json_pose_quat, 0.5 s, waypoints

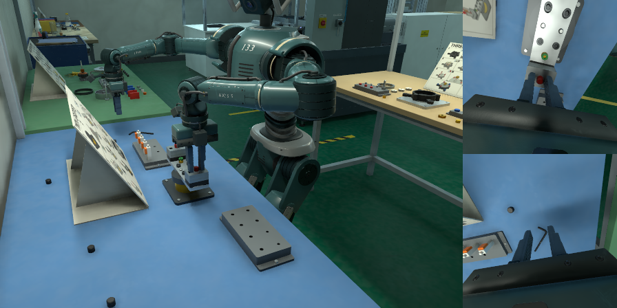R 481 -359 107, 0 1 -100, 1 -100 -1, 30. L 375 260 118, 1 -1 -100, -100 -3 0, 20. Base. Camera 660 1094 556, -38 -82 -42, -91 42 1
{"right": {"position": [0.481, -0.359, 0.107], "rotation": [0.004, -1.000, -0.006, -0.002], "gripper": 0.030}, "left": {"position": [0.375, 0.260, 0.118], "rotation": [0.001, 0.718, -0.696, 0.005], "gripper": 0.020}, "base": [0.000, 0.000, 0.000]}

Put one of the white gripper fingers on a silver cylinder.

{"right": {"position": [0.482, -0.359, 0.107]}, "left": {"position": [0.379, 0.239, 0.149], "rotation": [0.001, 0.749, -0.662, 0.006], "gripper": 0.030}}
